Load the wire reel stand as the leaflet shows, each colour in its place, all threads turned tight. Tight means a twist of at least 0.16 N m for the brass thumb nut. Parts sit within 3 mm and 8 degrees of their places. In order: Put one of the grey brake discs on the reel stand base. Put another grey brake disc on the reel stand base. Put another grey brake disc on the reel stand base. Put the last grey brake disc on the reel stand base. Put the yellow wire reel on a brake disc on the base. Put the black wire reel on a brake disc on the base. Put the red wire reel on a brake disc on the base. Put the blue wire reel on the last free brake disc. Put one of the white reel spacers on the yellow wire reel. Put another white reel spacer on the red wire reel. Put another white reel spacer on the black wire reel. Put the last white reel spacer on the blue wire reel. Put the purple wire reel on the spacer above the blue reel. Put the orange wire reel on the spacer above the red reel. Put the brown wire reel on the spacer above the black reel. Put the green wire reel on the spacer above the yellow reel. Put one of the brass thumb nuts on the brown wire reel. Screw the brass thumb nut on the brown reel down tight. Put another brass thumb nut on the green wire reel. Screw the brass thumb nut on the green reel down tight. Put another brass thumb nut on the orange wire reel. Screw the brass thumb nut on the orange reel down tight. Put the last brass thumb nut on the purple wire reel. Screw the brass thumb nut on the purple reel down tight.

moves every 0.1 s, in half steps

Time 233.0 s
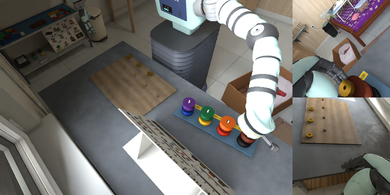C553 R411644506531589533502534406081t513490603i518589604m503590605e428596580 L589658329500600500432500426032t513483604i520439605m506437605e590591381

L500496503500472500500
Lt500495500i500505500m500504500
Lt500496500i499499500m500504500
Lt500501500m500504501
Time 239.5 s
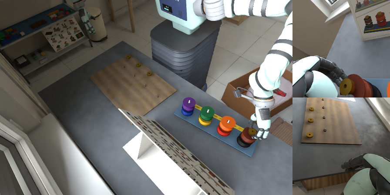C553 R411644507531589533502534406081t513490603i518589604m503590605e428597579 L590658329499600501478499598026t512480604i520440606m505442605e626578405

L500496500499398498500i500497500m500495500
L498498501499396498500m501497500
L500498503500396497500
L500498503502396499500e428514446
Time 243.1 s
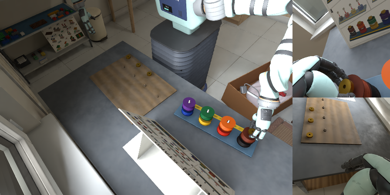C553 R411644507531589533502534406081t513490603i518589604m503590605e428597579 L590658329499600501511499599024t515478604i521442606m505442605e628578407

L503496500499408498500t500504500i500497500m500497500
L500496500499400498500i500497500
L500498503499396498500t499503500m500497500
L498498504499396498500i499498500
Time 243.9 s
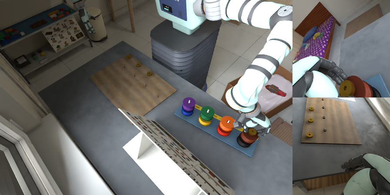C553 R411644507531589533502534406081t513490603i518589604m503590605e428597580 L590658329499600499401499515032t514483604i520437606m505438605e607583389

L498498504502396499500t499501500
L497498502502396499500
L498496501500398500500m500499500
L498498501500410500500t500496500i500504500m500503500
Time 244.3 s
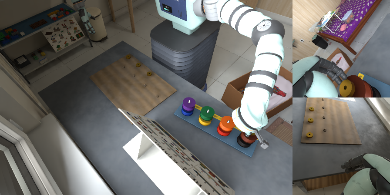C553 R411644507531589533502534406081t513490603i518589604m503590605e428596580 L589658329500600500420500439033t513484604i520437606m506438605e593590382

L498498501500448500500t500495500i500506500m500505500
L500496503500484500500i500506500
L502496503t500496500i500506500m500505500
Lt500496500i500501500m500504500
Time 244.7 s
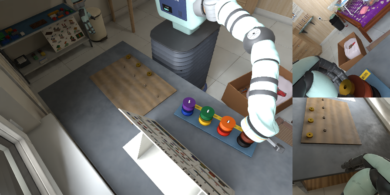C553 R411644507531589533502534406081t513490603i518589604m503590605e428596580 L589658329500600500437500422023t513479604i520443606m506443605e588593380

Lt500498500i500502499m500501500
Lt500496499i499505499m500501499
L501496502500510500500t501491497i499508498m500504498
L502496503500548500500t501488497i499509498m500506498
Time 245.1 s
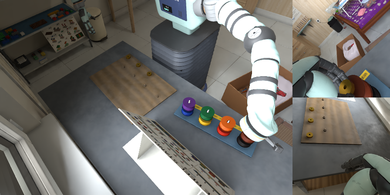C553 R411644507531589533502534406081t513490603i518589604m503590605e428596580 L589658329500600500430500428021t513477604i520444606m506445605e588593380

L502498503500586500500t501488497
L502496503498600501500t501488497i499509498m499506498
L502496503498602501500
L504496502500600500500t501487497
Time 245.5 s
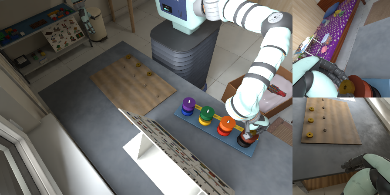C553 R411644507531589533502534406081t513490603i518589604m503590605e428596580 L590658329500600499400500496020t513478604i520445606m505446605e601585386

L504496502501600502500m500504499
L504498502501602502500
L504496502500602500500
L503496500500600500500t501488497
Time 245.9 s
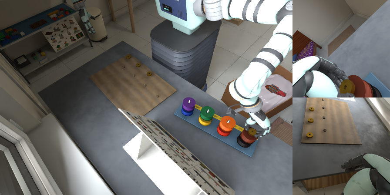C553 R411644507531589533502534406081t513490603i518589604m503590605e428596580 L590658329500600500427500568019t513477604i520444606m505446605e616581395

L503498500501600502500t501489497i499508498m500503499
L503498500501602502500t501490498i499507498e549492549
L503498500500600503500t501491498m500502499
L504498502500592503500t500492498i499507498
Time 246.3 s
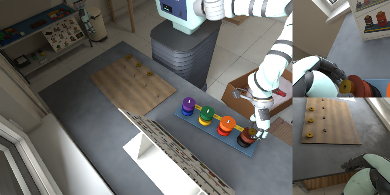C553 R411644507531589533502534406081t513490603i518589604m503590605e428597579 L590658329500600501496499600020t513477604i520444606m505445605e627579405

L504498502501586502500t501493498i499506498
L503496500498558501500t500497499i499504499m500502499
L504496499498522501500t500501500i500501500m500501500
L504498502501480502500t500501500i500499500m500499500
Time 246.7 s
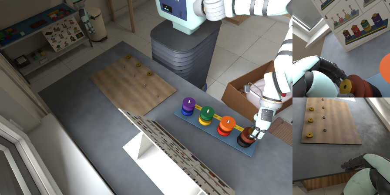C553 R411644507531589533502534406081t513490603i518589604m503590605e428597579 L590658329500600500528500596022t513478604i520443606m505445605e628578408

L502498503501442502500t500502500i500498500m500498500
L502498503500418500500t500503500i500498500m500498500e486508481
L501496502499406498500t500504500i500497500m500497500
L500494500499398498500t500504500i499495499m500494500
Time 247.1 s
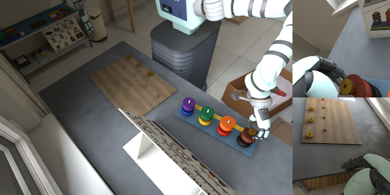C553 R411644507531589533502534406081t513490603i518589604m503590605e428597579 L590658329499600500466499594028t512481604i521440606m505441605e626579404

L500496500499396498500i499496499m500495500
L500498503500396500500i500498499m500497500
L500498503502396499500
L500498503502396499500i500501500e427516445
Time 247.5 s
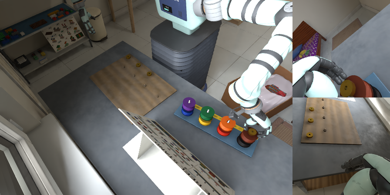C553 R411644507531589533502534406081t513490603i518589604m503590605e428597580 L590658329499600500409499542033t512483604i520437605m505437605e614582394

L498498504500396497500
L497496502500396497500
L497498502502396499500
L497496502502398499500
